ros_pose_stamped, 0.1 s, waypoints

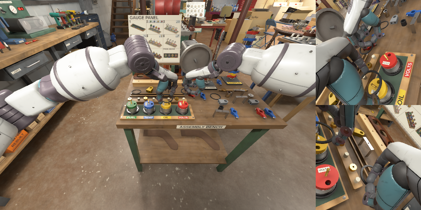R 767 -179 65, 0 0 -100, 75 66 0, 0, tips 24 48 133, 28 67 135, 9 55 79. L 692 -41 102, 1 -1 -100, -71 71 -2, 38, tips 21 -18 153, 21 -96 154, 9 -56 79. Base. Head 0 43. Camera 261 1 448, 73 0 -68, 0 -100 0
right_pose: {position: {x: 0.7671, y: -0.1794, z: 0.0655}, orientation: {x: -0.410, y: -0.912, z: 0.001, w: 0.000}}
right_gripper: {position: 0.0000}
right_thumb: {thumb_x: 0.0238, thumb_y: 0.0477, thumb_z: 0.1334}
right_index: {index_x: 0.0277, index_y: 0.0669, index_z: 0.1354}
right_middle: {middle_x: 0.0086, middle_y: 0.0546, middle_z: 0.0792}
left_pose: {position: {x: 0.6924, y: -0.0408, z: 0.1017}, orientation: {x: -0.384, y: 0.923, z: -0.007, w: 0.005}}
left_gripper: {position: 0.0380}
left_thumb: {thumb_x: 0.0214, thumb_y: -0.0177, thumb_z: 0.1531}
left_index: {index_x: 0.0214, index_y: -0.0962, index_z: 0.1545}
left_middle: {middle_x: 0.0087, middle_y: -0.0560, middle_z: 0.0786}
base: {forward: 0.0000, left: 0.0000, turn_left: 0.000}
head: {pan: 0.001, tilt: 0.750}

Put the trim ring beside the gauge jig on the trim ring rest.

right_pose: {position: {x: 0.8170, y: -0.1493, z: 0.0555}, orientation: {x: -0.318, y: -0.948, z: 0.000, w: -0.003}}
right_gripper: {position: 0.0005}
right_thumb: {thumb_x: 0.0244, thumb_y: 0.0526, thumb_z: 0.1311}
right_index: {index_x: 0.0285, index_y: 0.0622, index_z: 0.1330}
right_middle: {middle_x: 0.0086, middle_y: 0.0550, middle_z: 0.0790}
left_pose: {position: {x: 0.6884, y: -0.0388, z: 0.0757}, orientation: {x: -0.384, y: 0.923, z: -0.004, w: 0.001}}
left_gripper: {position: 0.0222}
left_thumb: {thumb_x: 0.0217, thumb_y: -0.0259, thumb_z: 0.1523}
left_index: {index_x: 0.0224, index_y: -0.0872, index_z: 0.1537}
left_middle: {middle_x: 0.0088, middle_y: -0.0561, middle_z: 0.0785}
base: {forward: -0.0002, left: -0.0003, turn_left: 0.000}
head: {pan: 0.013, tilt: 0.756}
